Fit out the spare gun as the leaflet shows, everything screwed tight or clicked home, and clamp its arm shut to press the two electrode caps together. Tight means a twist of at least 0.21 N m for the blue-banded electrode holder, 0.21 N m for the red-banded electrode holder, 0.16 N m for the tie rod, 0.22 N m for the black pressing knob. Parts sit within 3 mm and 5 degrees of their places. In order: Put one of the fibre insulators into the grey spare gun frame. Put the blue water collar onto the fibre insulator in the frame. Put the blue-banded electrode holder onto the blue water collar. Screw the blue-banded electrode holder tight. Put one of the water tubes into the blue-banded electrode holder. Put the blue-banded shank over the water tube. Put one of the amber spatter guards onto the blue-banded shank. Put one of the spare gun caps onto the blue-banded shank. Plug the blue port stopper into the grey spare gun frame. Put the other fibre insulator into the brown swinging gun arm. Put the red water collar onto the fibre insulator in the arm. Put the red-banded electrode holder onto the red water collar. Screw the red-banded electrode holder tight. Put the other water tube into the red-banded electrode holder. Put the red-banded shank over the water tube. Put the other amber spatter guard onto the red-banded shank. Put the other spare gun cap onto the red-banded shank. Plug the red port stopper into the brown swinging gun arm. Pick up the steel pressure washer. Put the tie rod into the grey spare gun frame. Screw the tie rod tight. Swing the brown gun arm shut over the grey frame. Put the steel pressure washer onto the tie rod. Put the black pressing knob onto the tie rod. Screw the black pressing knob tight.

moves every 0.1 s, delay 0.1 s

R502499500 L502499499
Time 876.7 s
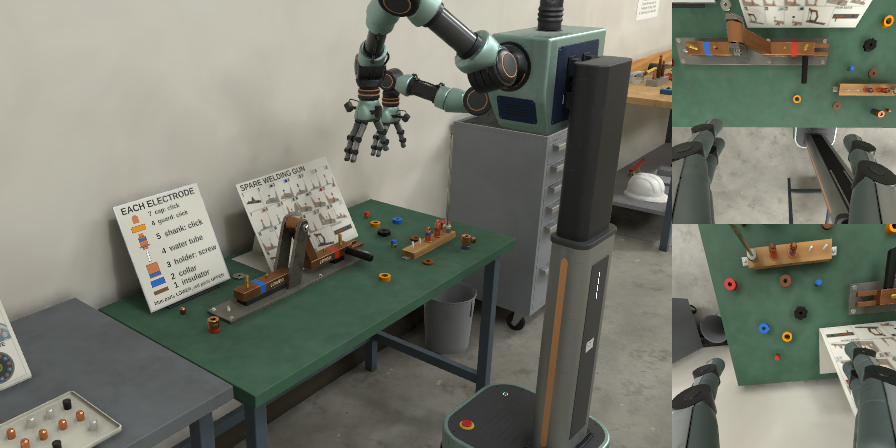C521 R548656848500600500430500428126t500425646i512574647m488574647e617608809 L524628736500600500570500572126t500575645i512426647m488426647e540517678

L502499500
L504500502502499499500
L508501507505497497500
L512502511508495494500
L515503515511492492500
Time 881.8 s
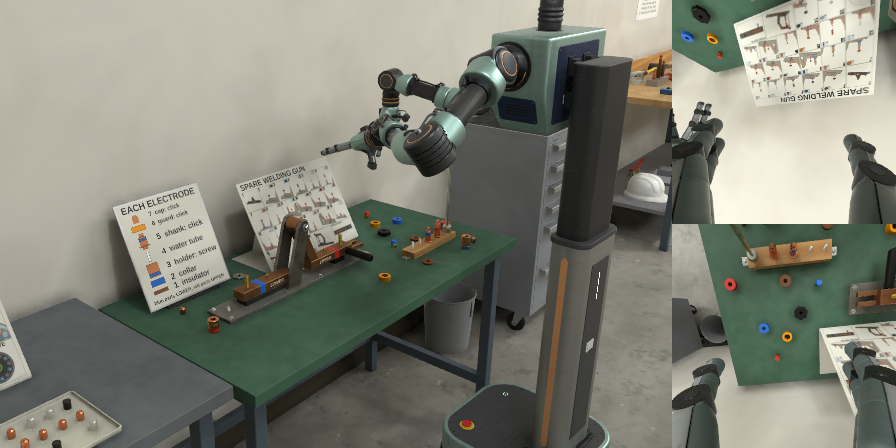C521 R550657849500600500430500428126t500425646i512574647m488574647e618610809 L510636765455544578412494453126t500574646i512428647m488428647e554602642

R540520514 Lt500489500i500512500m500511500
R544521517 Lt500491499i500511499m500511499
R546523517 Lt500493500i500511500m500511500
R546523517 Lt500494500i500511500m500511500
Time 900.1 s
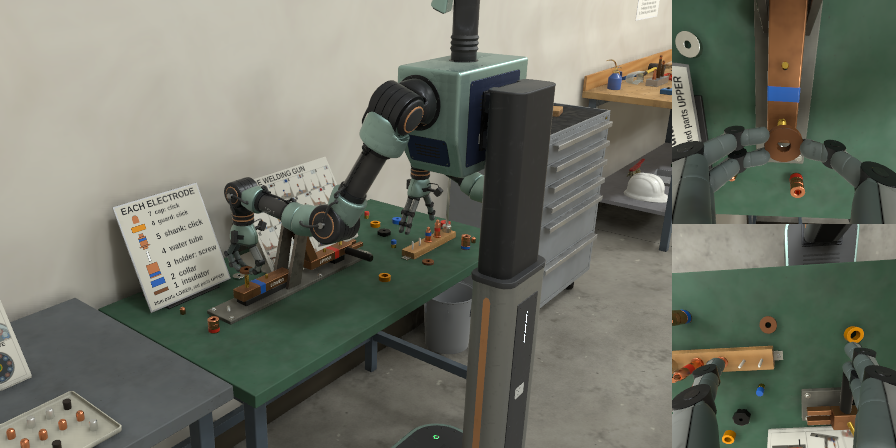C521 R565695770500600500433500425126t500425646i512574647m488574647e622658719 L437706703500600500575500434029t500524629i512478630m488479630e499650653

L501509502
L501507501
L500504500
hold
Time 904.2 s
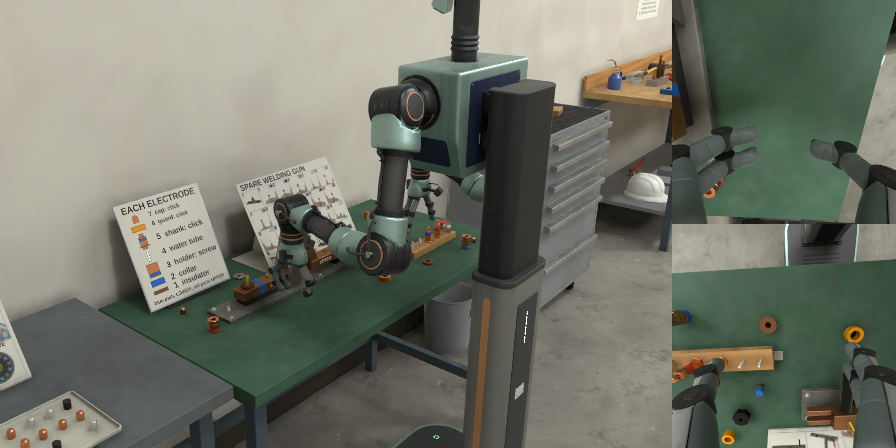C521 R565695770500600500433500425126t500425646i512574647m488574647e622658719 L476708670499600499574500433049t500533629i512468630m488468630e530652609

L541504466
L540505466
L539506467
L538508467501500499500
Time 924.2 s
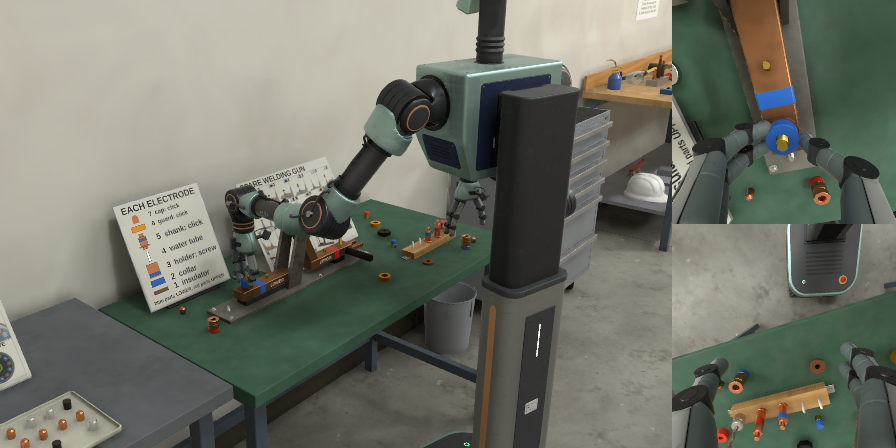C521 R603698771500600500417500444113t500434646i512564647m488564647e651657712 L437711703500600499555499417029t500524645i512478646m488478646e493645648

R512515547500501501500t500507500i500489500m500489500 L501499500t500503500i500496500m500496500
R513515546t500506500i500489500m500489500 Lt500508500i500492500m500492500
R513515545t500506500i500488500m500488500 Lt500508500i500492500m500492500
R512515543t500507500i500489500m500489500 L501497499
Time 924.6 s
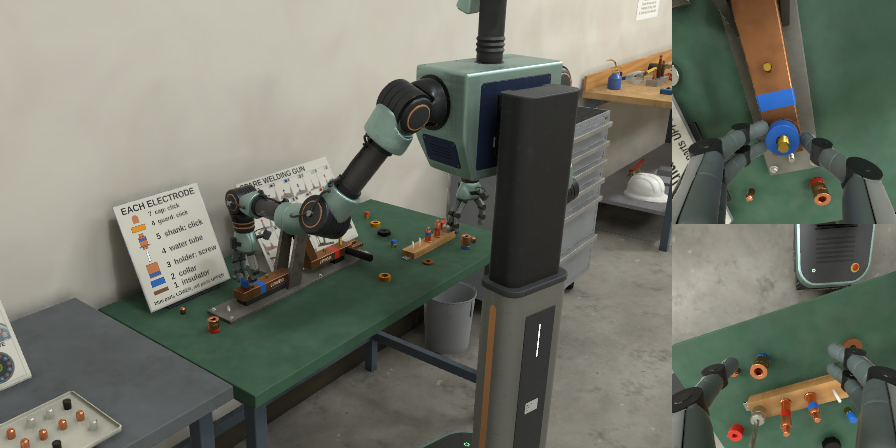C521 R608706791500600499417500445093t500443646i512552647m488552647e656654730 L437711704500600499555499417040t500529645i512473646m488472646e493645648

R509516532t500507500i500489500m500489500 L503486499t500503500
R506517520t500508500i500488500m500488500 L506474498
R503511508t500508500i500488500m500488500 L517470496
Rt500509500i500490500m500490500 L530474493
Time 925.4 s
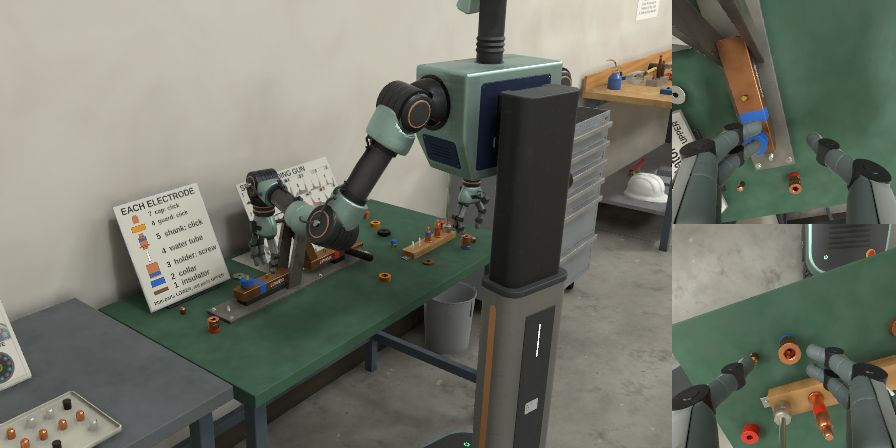C521 R611713803500600500417500444054t500461646i512532647m488532647e654652736 L457698700499600499555500417048t500533645i512468646m488468646e503649633

Rt500503500i500499500m500499500 L554497491
Rt500504499i500497499m500497499 L555497490501500499500
Rt500511498i500493499m500493499 L555496490
Rt500502500i500499500m500499500 L555496489
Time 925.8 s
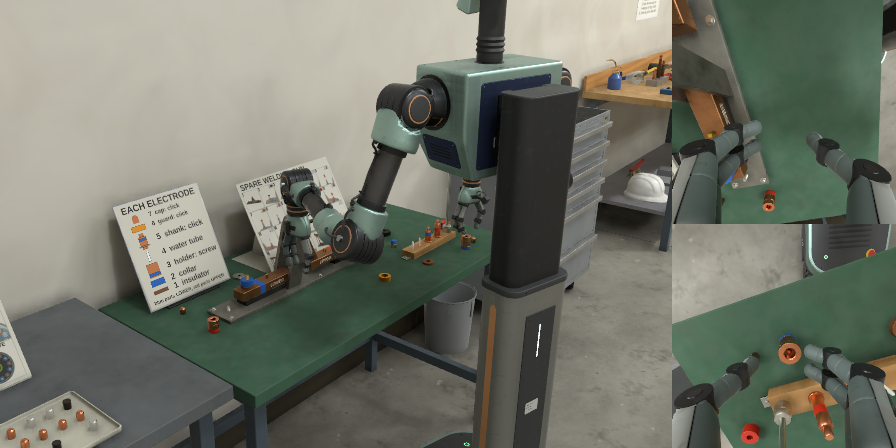C521 R611713803500600500417500444046t500466645i512529646m488529646e654652736 L480697696500600500555500417048t500533645i512468646m488468646e519654626

Rt500500501i500503501m500503501 L554496490
Rt500497501i500505501m500505501 L553497491
L544497493
L532498494
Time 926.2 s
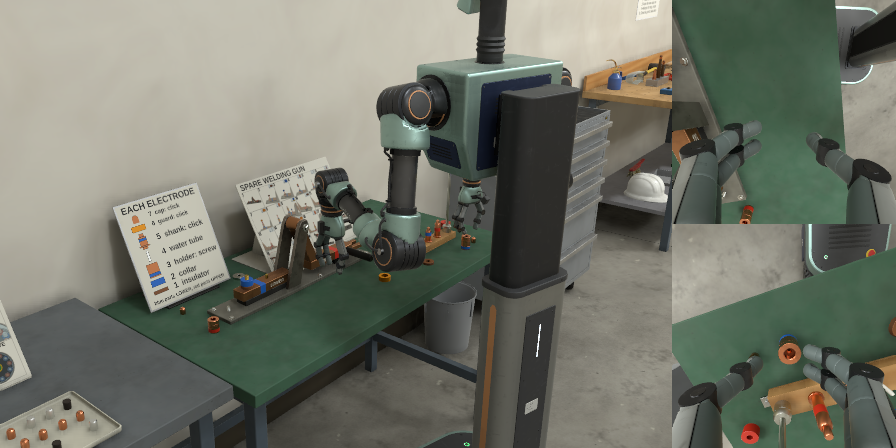C521 R611713803500600500417500444045t500468646i512530647m488530647e654652736 L503695692500600500555500417048t500533645i512468646m488468646e547657627

L516499496
hold
hold
hold
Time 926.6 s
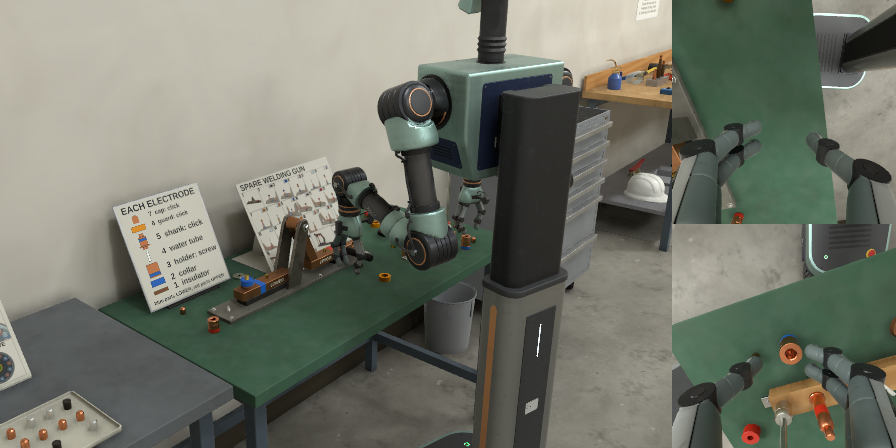C521 R611713804500600500417500444046t500468645i512531647m488531647e654652737 L509695691500600500555500417048t500533645i512468646m488468646e554656628

L501499499
hold
R500503499
R497510498500501500500
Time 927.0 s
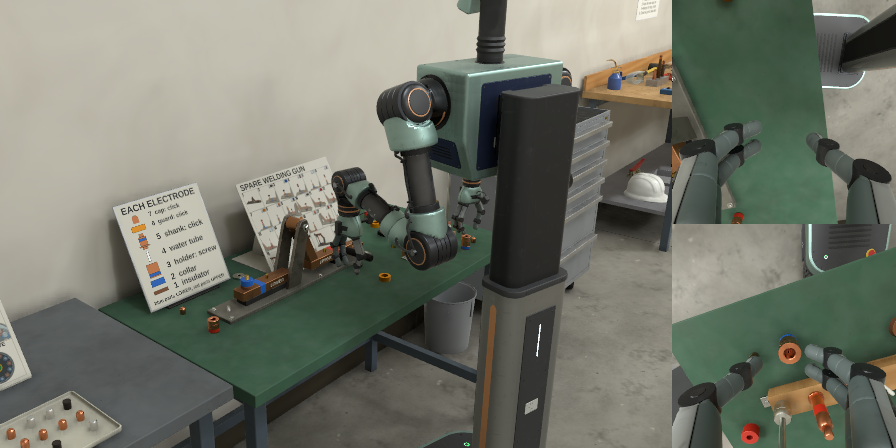C521 R611713804500600500417500444046t500468645i512531647m488531647e654652736 L509695691500600500555500417048t500533645i512468646m488468646e554656629

R496515497
R498516498
R499514499
R500511499
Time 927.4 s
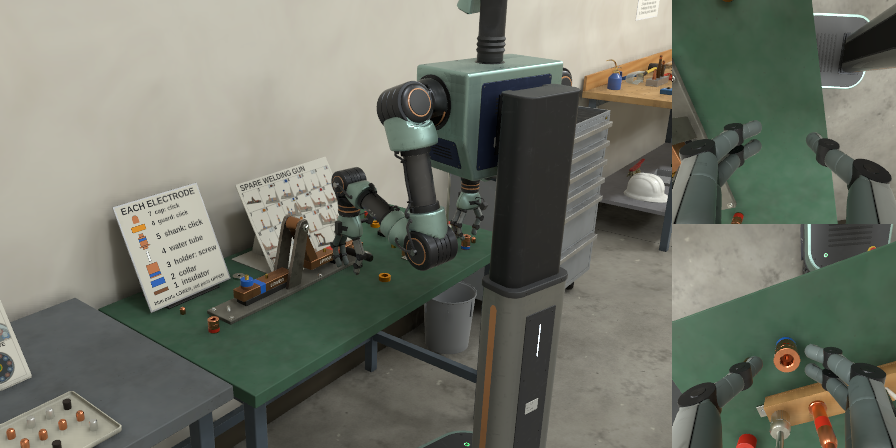C521 R610720803500600499416499445046t500468645i512531647m488531647e651653736 L509695691500600500555500417048t500533645i512468646m488468646e554656629

R501507499
hold
hold
hold
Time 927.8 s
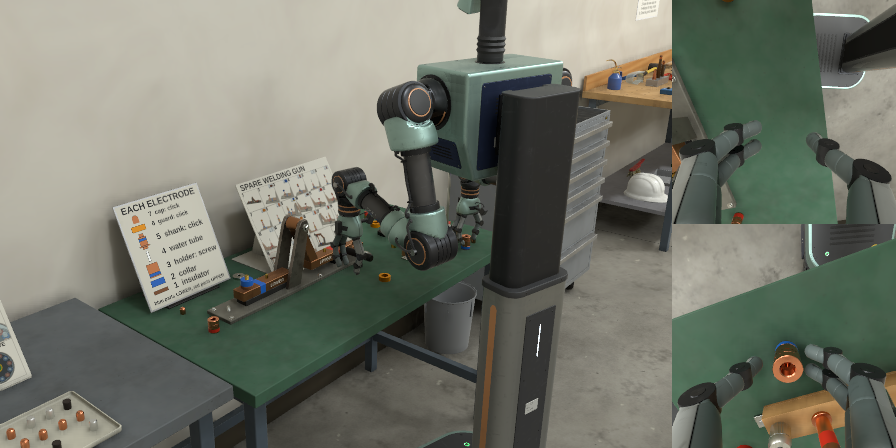C521 R610722803500600500416500445046t500468645i512531647m488531647e650654735 L509695691500600500555500417048t500533645i512468646m488468646e554656629

hold
hold
R499499499
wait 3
Rt500505500i500495500m500495500
hold
Rt500505500i500495500m500495500
Rt500505500i500495500m500495500
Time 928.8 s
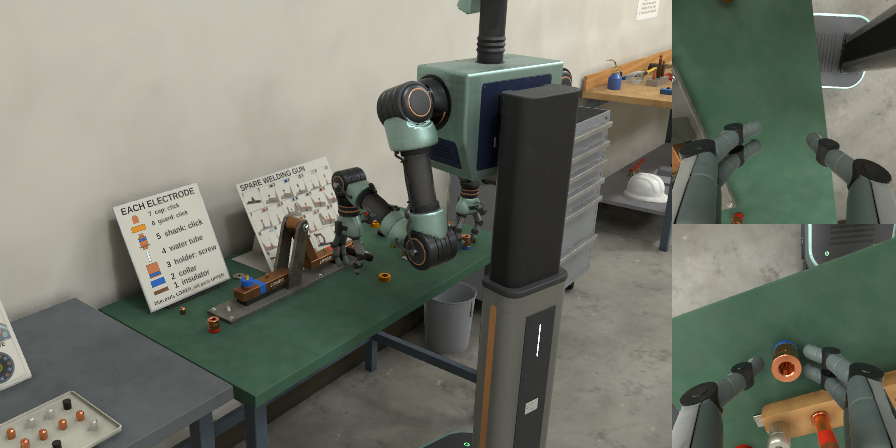C521 R610722803500600500416500445038t500472645i512527647m488527647e650654735 L509695691500600500555500417048t500533645i512468646m488468646e554656629

Rt500505500i500495500m500495500
Rt500505500i500495500m500495500
Rt500505500i500495500m500495500
Rt500505500i500495500m500495500
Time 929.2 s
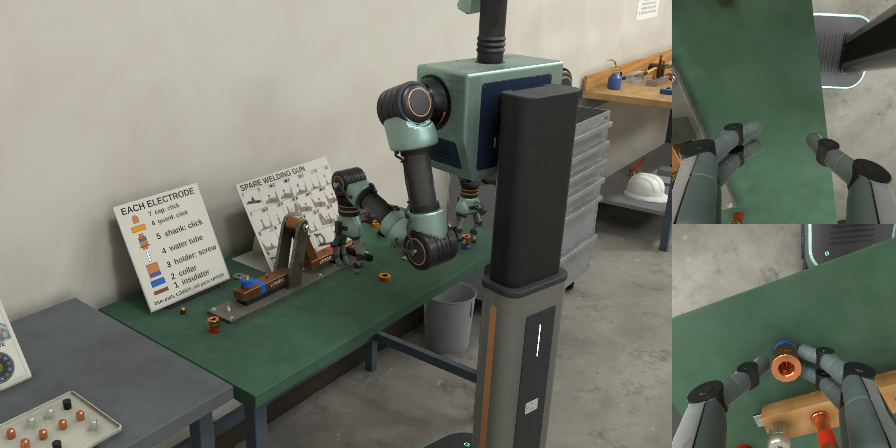C521 R610722803500600500416500445027t500477645i512522647m488522647e650654735 L509695691500600500555500417048t500533645i512468646m488468646e554656629

Rt500505500i500494500m500495500
Rt500501500i500499500m500499500
Rt500508497i500493498m500493498
Rt500516493i500487495m500488495
Rt500522490i500483493m500483493
Rt500520491
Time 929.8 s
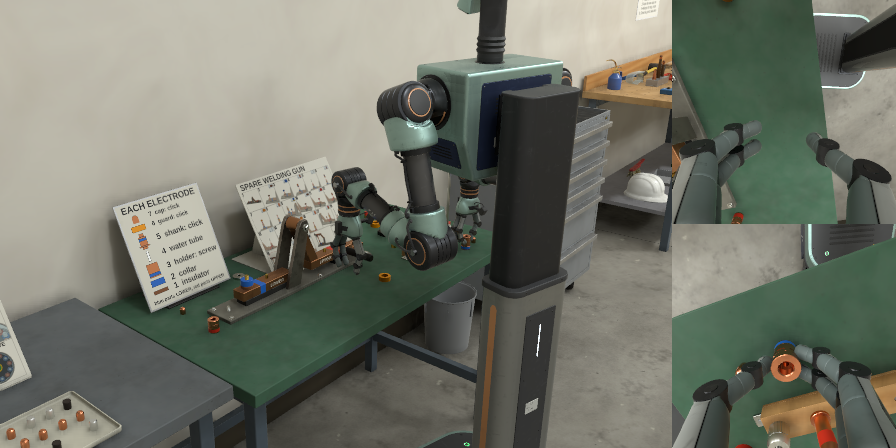C521 R610722803500600500416499445021t500481645i512519647m488518647e650654735 L509695691500600500555500417048t500533645i512468646m488468646e554656629

R500494499t500521491i500483493m500484494
R500487498
R499482498501499500500
R497479497501498499500t500518492i500485494m500486495
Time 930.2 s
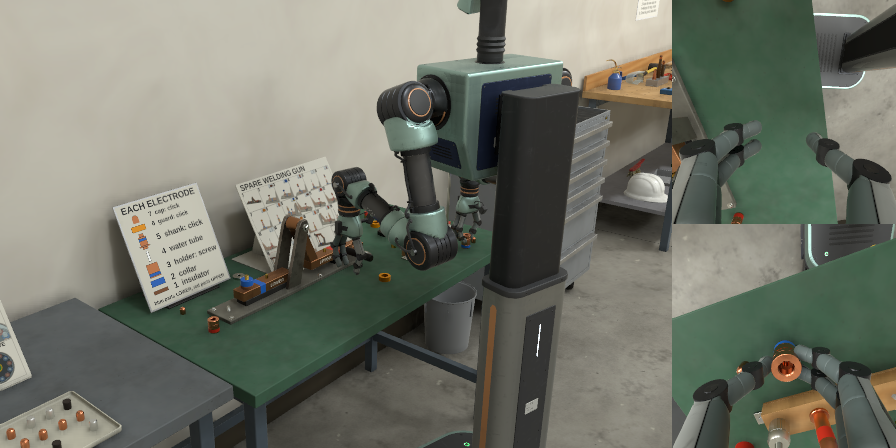C521 R610719803500600500417500445020t500481645i512519647m488518646e651653735 L509695691500600500555500417048t500533645i512468646m488468646e554656629

R494479495500496499500t500519492i500483494m500485495
R490480492500494500500t500520491m500484494
R483485485500490500500
R473489476500484500500
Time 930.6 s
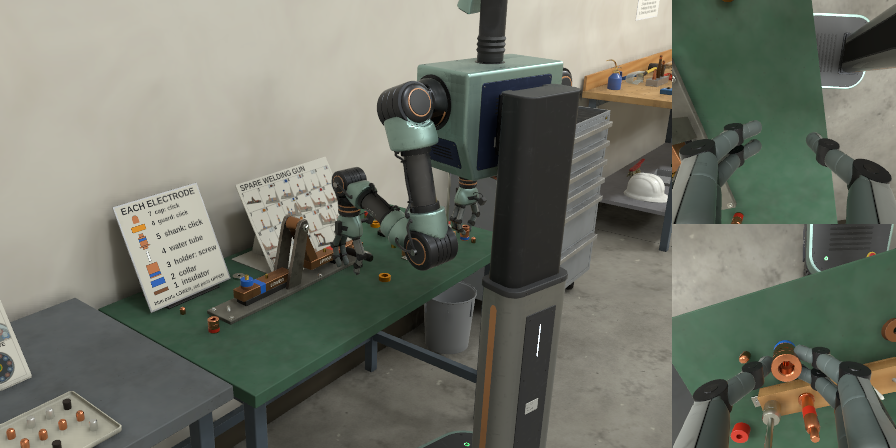C521 R607712801500600500421501439020t500481645i512519647m488518646e649654733 L509695691500600500555500417048t500533645i512468646m488468646e554656629

R469492474500482500500
R473496478500484500500
R481498484500489500500
hold
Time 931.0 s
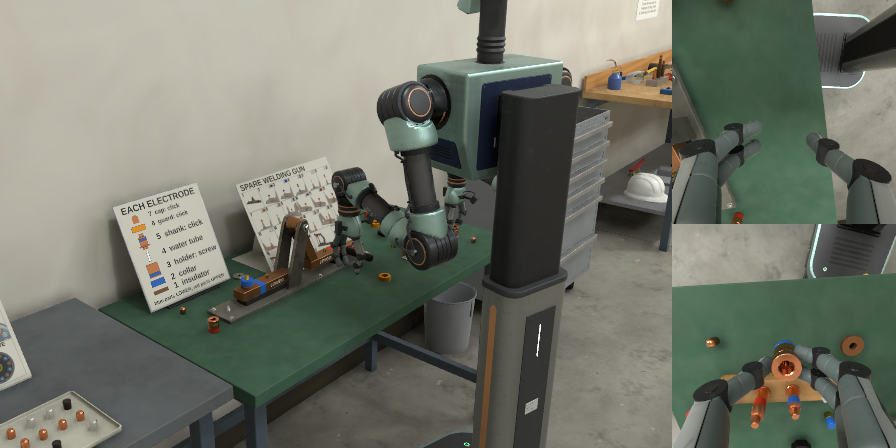C521 R595710791500600500437500422020t500482645i512519647m488518646e639657725 L509695691500600500555500417048t500533645i512468646m488468646e554656629

R499498498499499500500
hold
hold
B500503503
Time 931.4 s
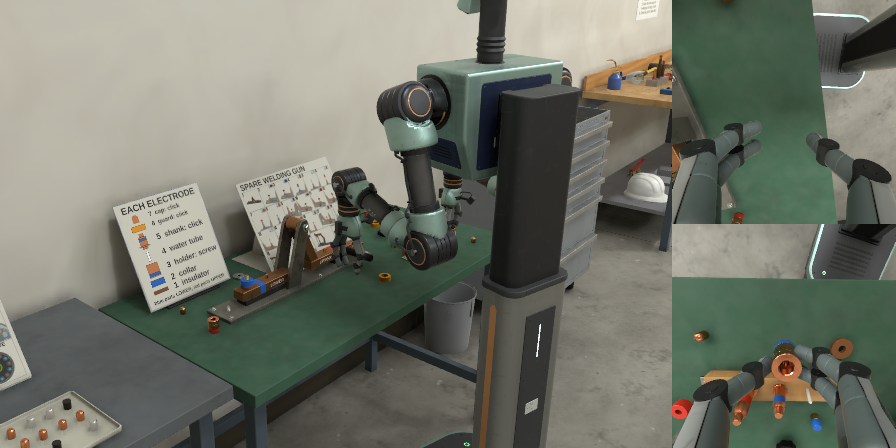C521 R594710790500600500439500421020t500482645i512519647m488518646e638657725 L509695691500600500555500417048t500533645i512468646m488468646e554656629

B499511510
B496522521
B494534533
B492544542
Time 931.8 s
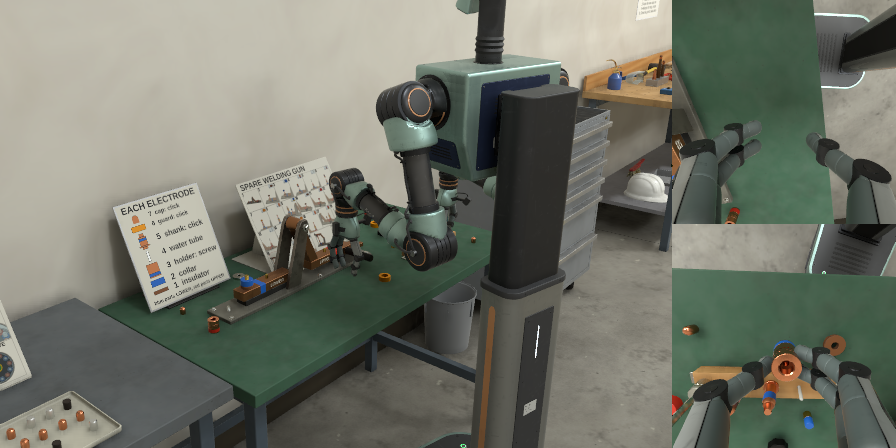C521 R585710787500600499442499418020t500482645i512519647m488517646e629657721 L504695684500600499559500419048t500533645i512468646m488468646e550656620

B491553550
Ri500482493 B489559557
B488563561
R502499500 B487567565
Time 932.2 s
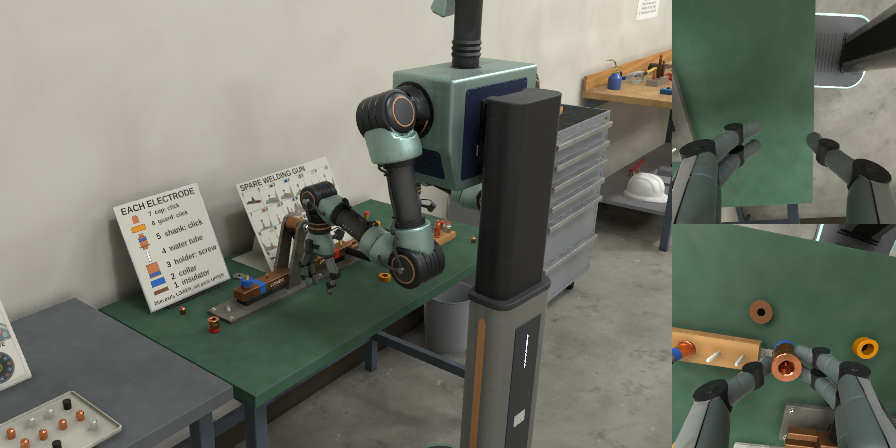C521 R549709766500600500455500411020t500482645i512519647m488517646e602657708 L485695652500600500570500429048t500533645i512468646m488468646e541656595

L501499498 B487566564
B487563562
B488560559
B490552550
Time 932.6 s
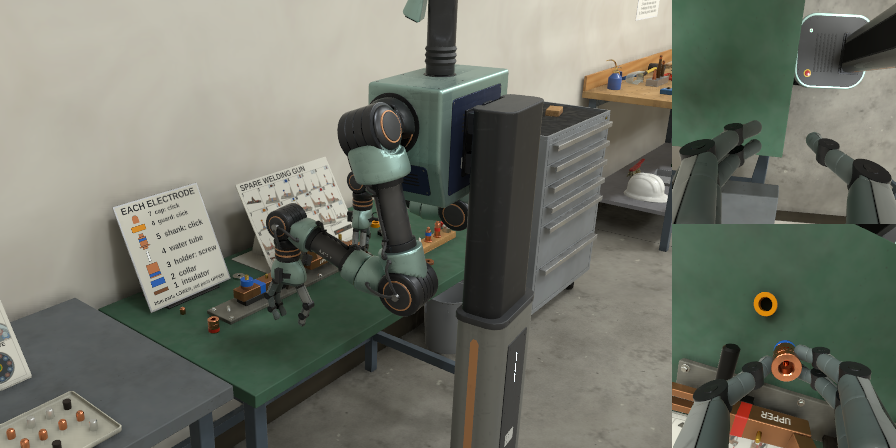C521 R512710734501600500472500404020t500482645i512519647m488517646e575657688 L470695610501600500582500443048t500533645i512468646m488468646e535656566

R503499502500500501500 B492545544
B494534533
B496523523
B498512511
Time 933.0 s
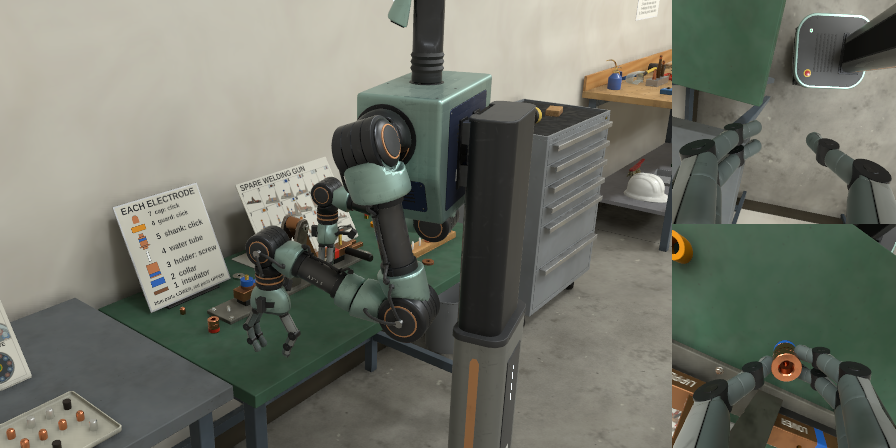C521 R492709710500600501484501401020t500482645i512519647m488517646e562657674 L464695582501600501588500453048t500533645i512468646m488468646e534656549

hold
hold
hold
hold
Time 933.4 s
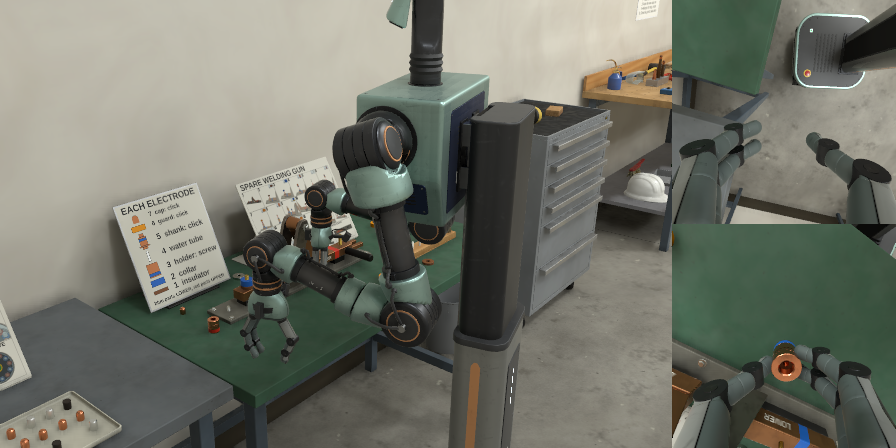C521 R490710709500600500485500401020t500482645i512519647m488517646e561657674 L465695581500600500589500454048t500533645i512468646m488468646e534656548

hold
hold
hold
hold
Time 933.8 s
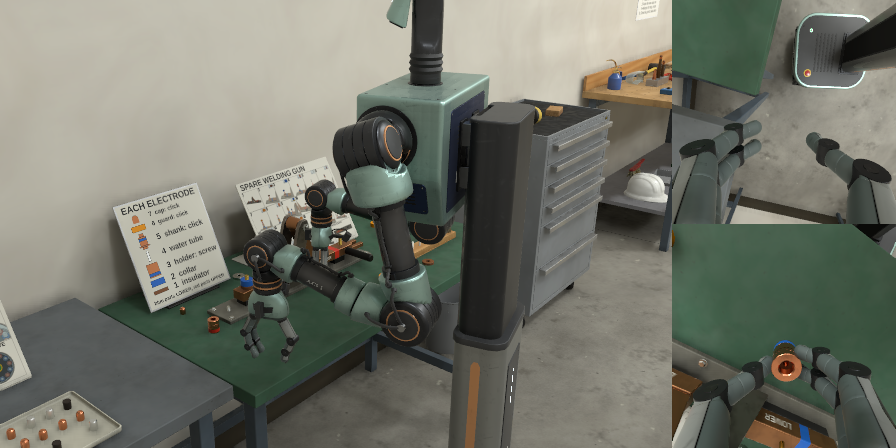C521 R490709708500600500485500401020t500482645i512519647m488517646e561657674 L464695580500600500589500454048t500533645i512468646m488468646e534656548

R486493499500492500500
R469488497500483500500
R457484495500477500500
R453483494500475500500
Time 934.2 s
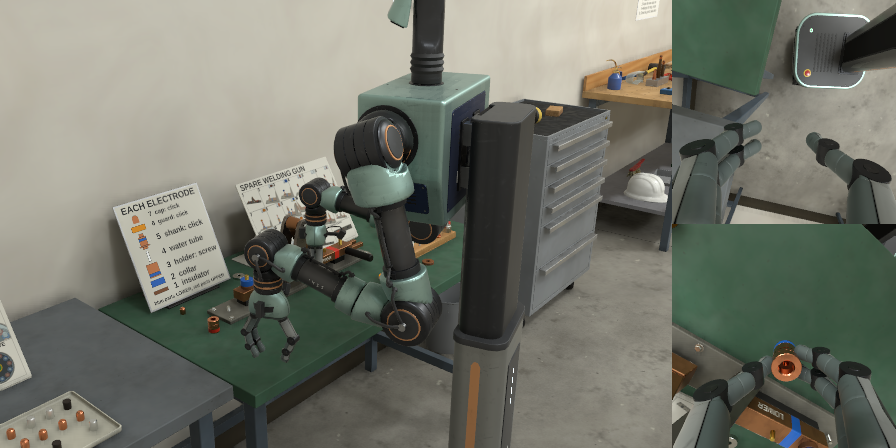C521 R482707708500600500501500400020t500482645i512519647m488517646e550656672 L465695580500600500589500454048t500533645i512468646m488468646e534656548

R452481495500474500500
R453481495500474501500
R452481495500474501500
R453482495500474501500
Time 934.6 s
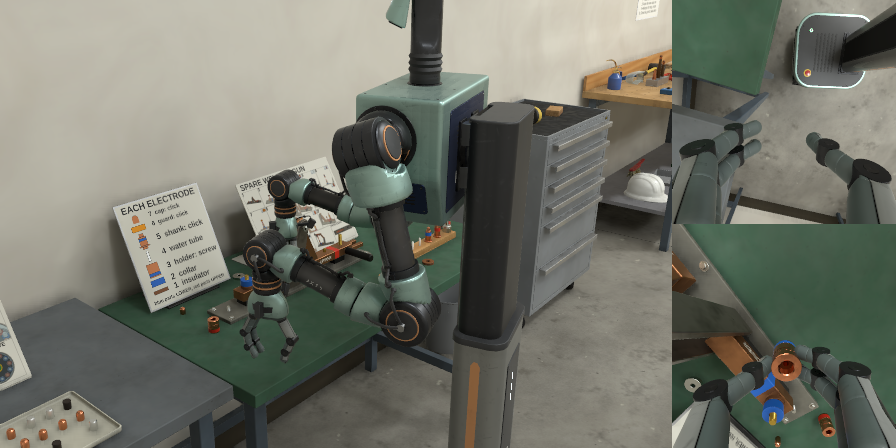C521 R461700706500600499538499408020t500482645i512519647m488517646e530649672 L464695580500600500589500454048t500533645i512468646m488468646e534656548

R451481495501473501500
R455484496501475500500
R465491496500481500500
R479500498500488501500
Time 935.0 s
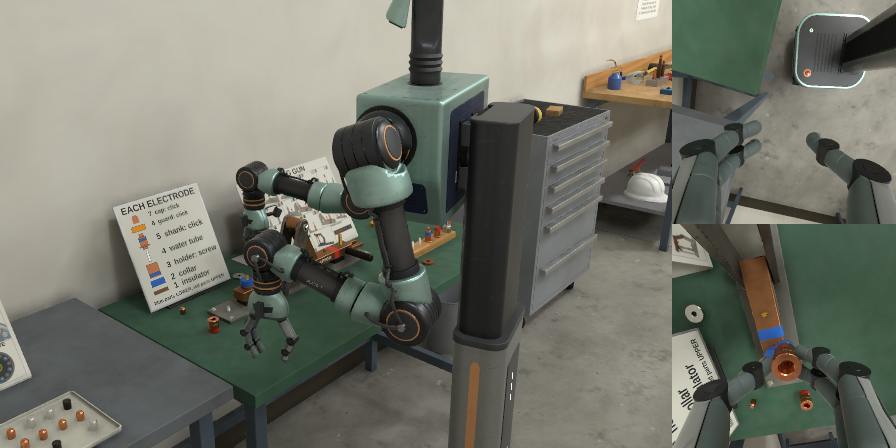C521 R441694704501600500569500428020t500482645i512519647m488517646e513637675 L464695580500600500589500454048t500533645i512468646m488468646e534656548

R491502499500494501500
R498499499500498501500
R501498499
hold
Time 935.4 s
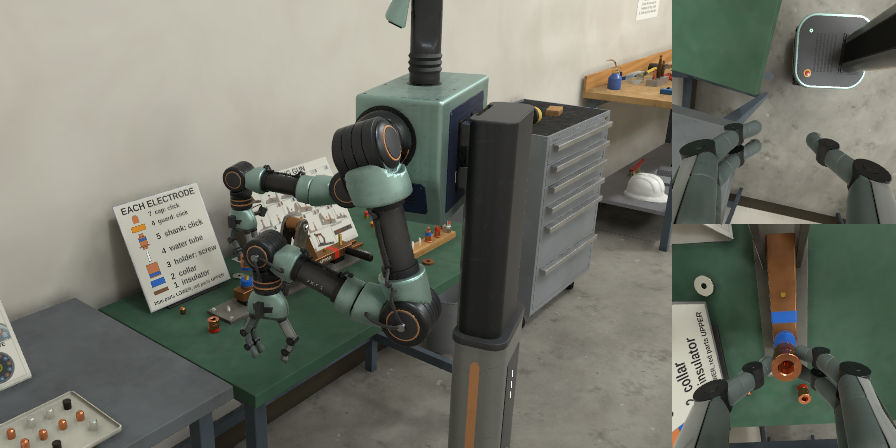C521 R437695704500600500575500434020t500482645i512519647m488517646e511634675 L464695580500600500589500454048t500533645i512468646m488468646e535656548

hold
hold
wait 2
R502498501
hold
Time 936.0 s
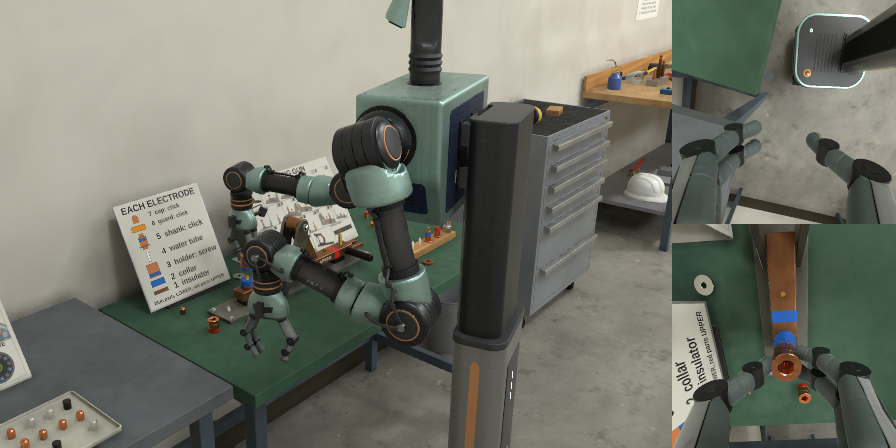C521 R437695704500600500575500434020t500482645i512519647m488517646e511635675 L464695580500600500589500454048t500533645i512468646m488468646e534656548

hold
hold
R500504498500500498500
R499510498501500496500
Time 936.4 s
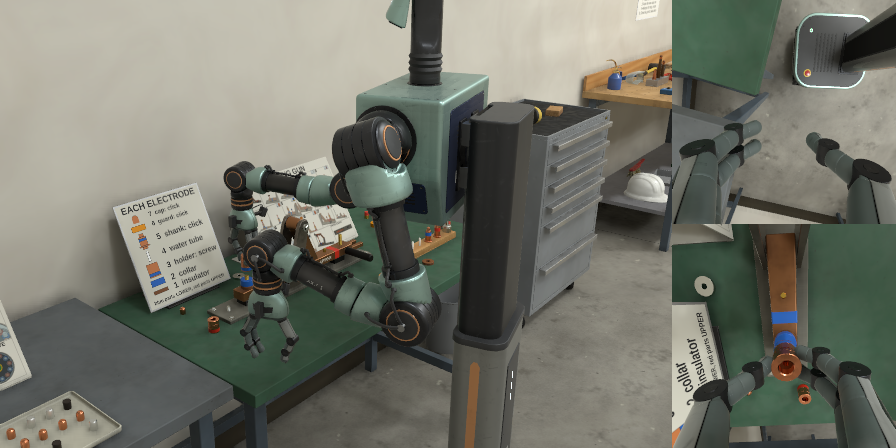C521 R437695704500600500575500434020t500482645i512519647m488517646e511634676 L464695580500600500589500454048t500533645i512468646m488468646e534656548

R499510499501500497500t500519492i500481492
R500507499
hold
R502499500500500500500
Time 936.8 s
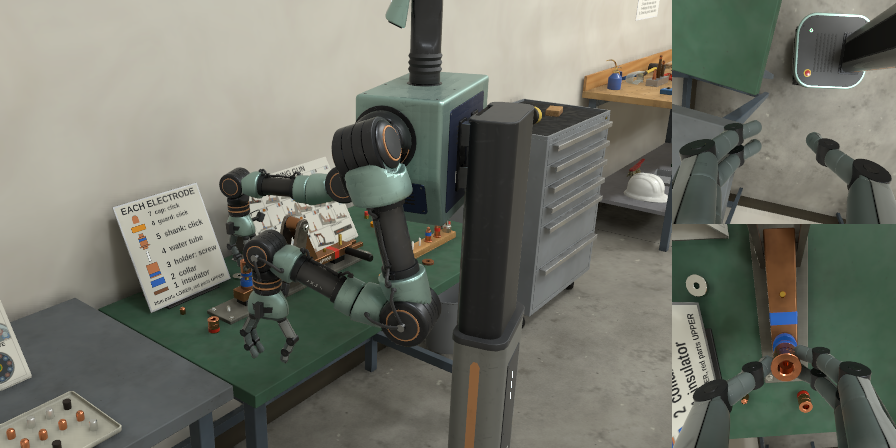C521 R436700704504600501575497434020t500481645i512519647m488517646e509632676 L464695580500600500589500454048t500533645i512468646m488468646e534656548

hold
hold
R501500500
R501502500
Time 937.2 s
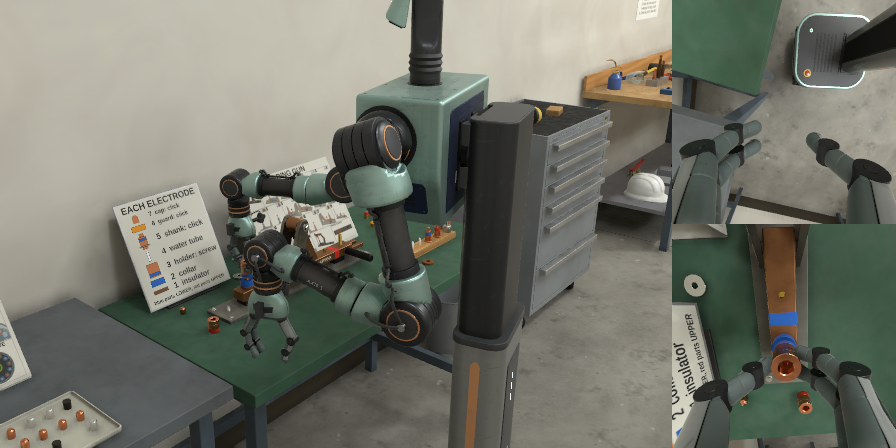C521 R436700704504600500575497434020t500481645i512519647m488517646e508631676 L464695580500600500589500454048t500533645i512468646m488468646e534656548

hold
hold
hold
R501499501500524500500
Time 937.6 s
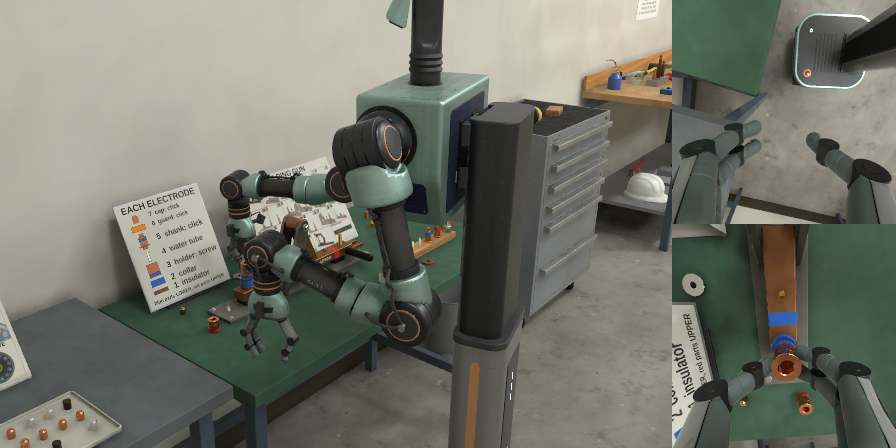C521 R436701704504600500575497434020t500481645i512519647m488517646e508631676 L464695580500600500589500454048t500533645i512468646m488468646e534656548

R502499502500549500500
R502499502500560500500
R503499501500561500500
R503499501500559500500
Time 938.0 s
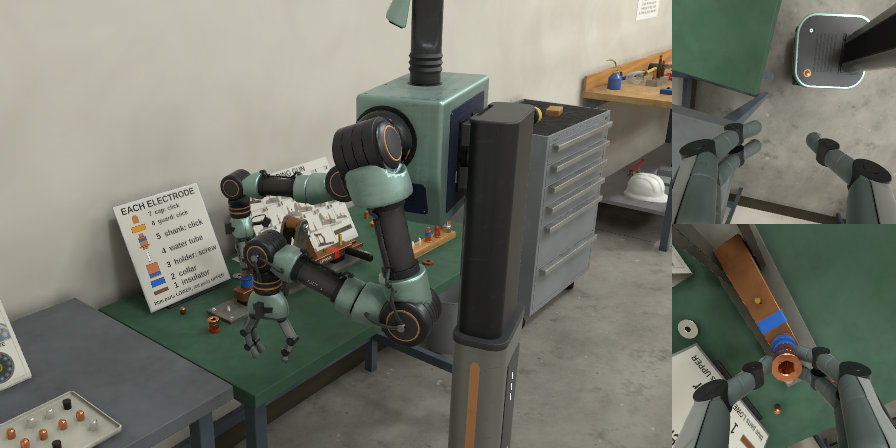C521 R437701704503600498518497402020t500481645i512519647m488517646e509632678 L464695580500600500589500454048t500533645i512468646m488468646e534656548

R503499500500560500500
R503499500500561500500
R504499499500561500500
R503499499500560500500
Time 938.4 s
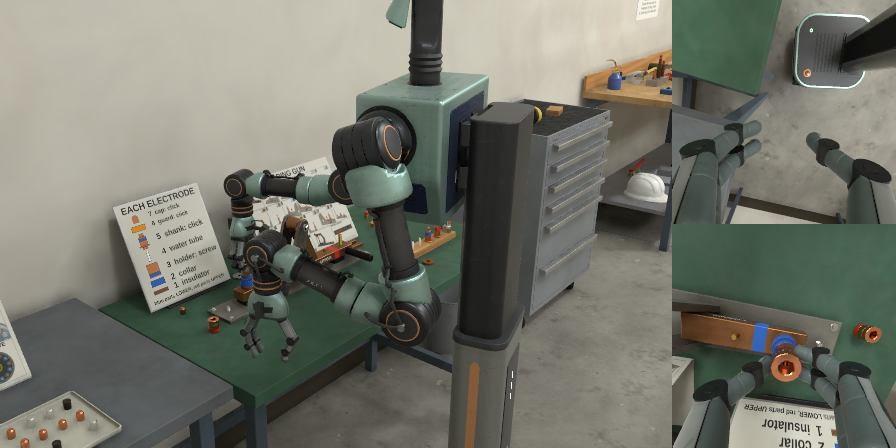C521 R437701704500600496435497424020t500481645i512519646m488517646e511634677 L464695580500600500589500454048t500533645i512468646m488468646e534656548

R503499498499559500500
R503499498499559500500
R502499497500558500500
R502499497500556500500
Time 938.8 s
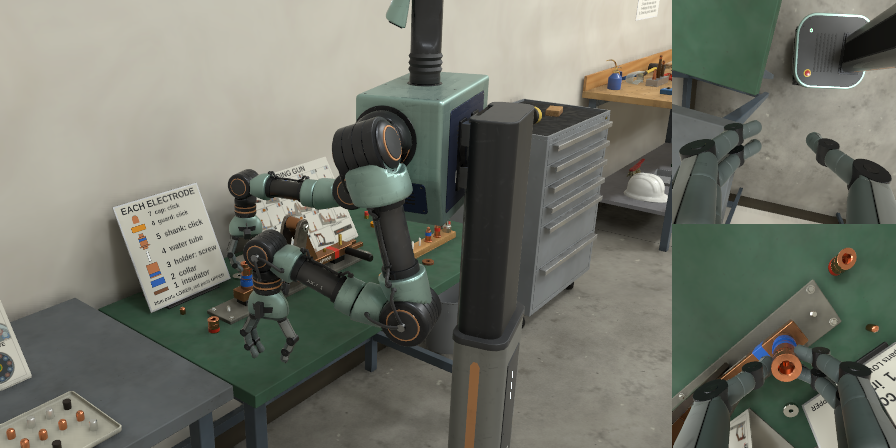C521 R438701704497600497400497499020t500481645i512519646m488517646e514637676 L464695580500600500589500454048t500533645i512468646m488468646e534656548

R501499497500558500500
R501499497500557500500
R500499497500558500500
R500499497500558500500
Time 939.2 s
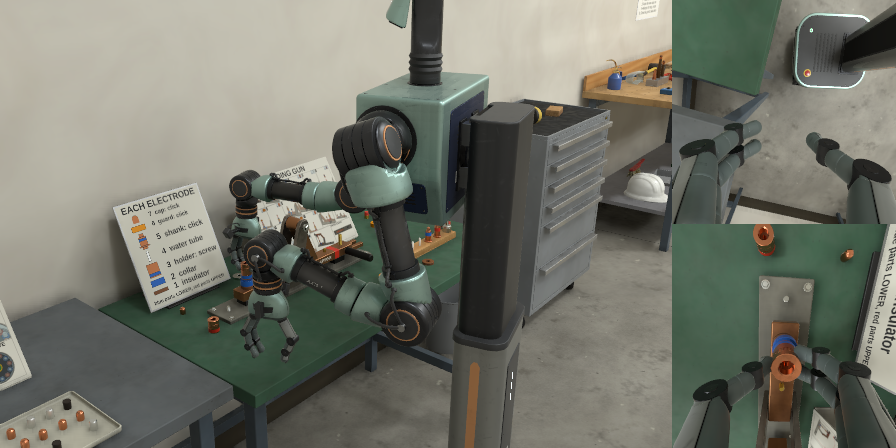C521 R438701704496600500432497573020t500481645i512519646m488517646e514638674 L464695580500600500589500454048t500533645i512468646m488468646e534656548

R499499497500558500500
R499499498500556500500
R499499498500557501500
R499499499500557501500
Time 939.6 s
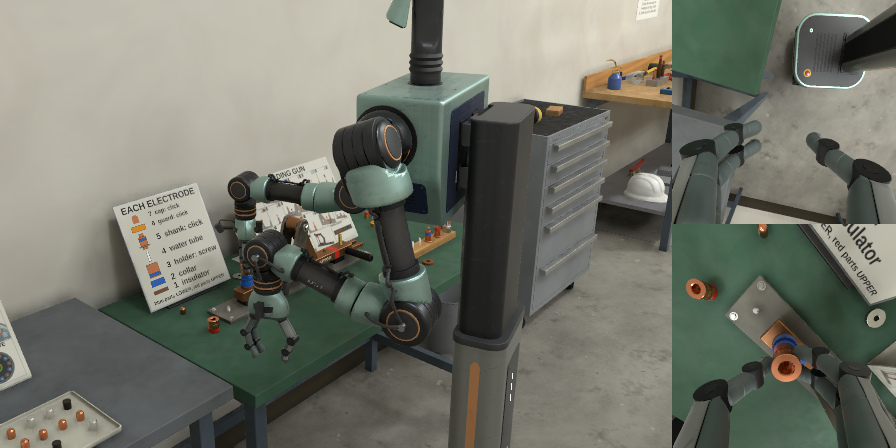C521 R438701703497600503509497600020t500481645i512519646m488517646e514637673 L464695580500600500589500454048t500533645i512468646m488468646e534656548

R498499499500557500500
R498499500500558500500
R498499500500557500500
R499499500500557500500
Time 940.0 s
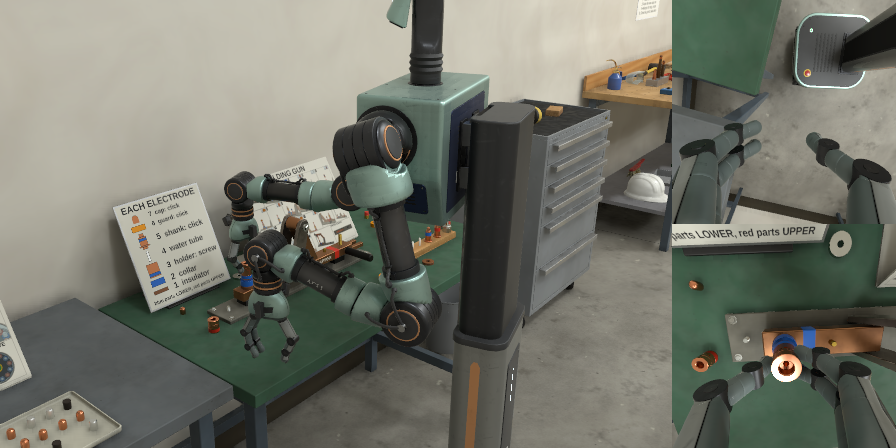C521 R437701703500600504579497561020t500481645i512519646m488517646e511635674 L464695580500600500589500454048t500533645i512468646m488468646e534656548

R499499501500557500500
R499499501500549500500
R500498501500530500500
hold
